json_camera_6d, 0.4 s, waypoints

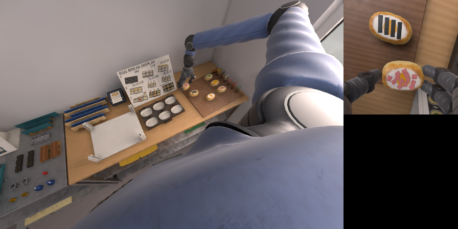R 121 -255 1046, 1 49 87, -80 52 -29, 71, tips 0 -46 177, 15 48 178, -15 47 178. Base. Head -31 60. Camera 859, 0 -49 -87
{"arm": {"position": [0.121, -0.255, 1.046], "rotation": [0.595, 0.699, -0.396, -0.804, 0.521, -0.287], "gripper": 0.071, "thumb": [0.000, -0.046, 0.177], "index": [0.015, 0.048, 0.178], "middle": [-0.015, 0.047, 0.178]}, "base": [0.000, 0.000, 0.000], "head": [-0.535, 1.049]}

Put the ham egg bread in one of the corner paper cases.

{"arm": {"position": [0.047, -0.212, 1.007], "rotation": [0.580, 0.708, -0.404, -0.815, 0.507, -0.282], "gripper": 0.068, "thumb": [0.000, -0.045, 0.177], "index": [0.015, 0.046, 0.178], "middle": [-0.015, 0.046, 0.178]}, "base": [0.000, 0.000, 0.000], "head": [-0.535, 1.049]}
